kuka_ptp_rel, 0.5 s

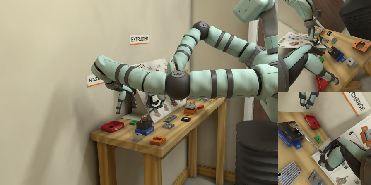R joints 132 37 -119 103 93 -65 124, 557 -38 72, -4 -1 -100, 99 -13 -3, 0, tips 15 29 91, 15 49 92, 5 29 64. L joints 93 34 -44 37 148 -128 -40, 632 141 122, -1 0 -100, 37 93 0, 81, tips 13 11 103, 18 -88 105, 3 -90 105. Torso joints 165. Base. Camera 295 1050 404, 29 -93 -22, -96 -29 -4

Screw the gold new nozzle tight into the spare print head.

R: PTP_REL {A1 4.55, A2 -6.22, A3 -2.03, A4 1.02, A5 10.06, A6 -6.92, A7 17.18}
L: PTP_REL {A1 -0.03, A2 0.05, A3 0.00, A4 0.14, A5 0.01, A6 0.03, A7 0.06}
